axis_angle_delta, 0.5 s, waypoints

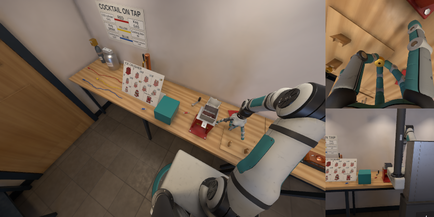R 563 -65 62, -8 -7 -99, 95 -30 -5, 19, tips 0 -17 146, 95 -31 143, 10 14 146, -11 15 147, -97 -32 142. Base. Camera 5 222 840, 48 28 -83, 50 -87 0

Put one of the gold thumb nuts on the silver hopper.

position: 0.2 2.0 13.2; rotation: 0.01 -0.01 -1.00 14.2; gripper: 0.4; thumb: 0.0 2.6 -1.8; index: -0.6 0.2 0.2; middle: -1.4 -1.9 -1.5; ring: 1.4 -2.1 -1.6; little: 0.1 0.0 0.1
base: 0.0 0.0 0.0
